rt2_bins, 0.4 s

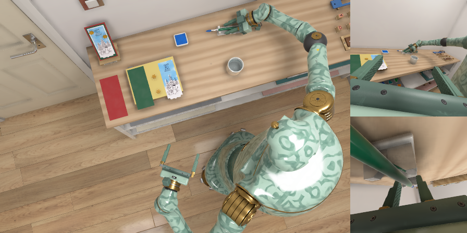R 594 -431 25, 54 58 -61, -73 68 0, 34. L 356 216 273, 36 -93 -7, -93 -37 5, 110. Base. Camera 338 272 1471, 11 -12 -99, -76 -65 -1

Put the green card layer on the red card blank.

0 127 134 168 129 114 125 177 128 128 128 128 128 128 0 128 128 128
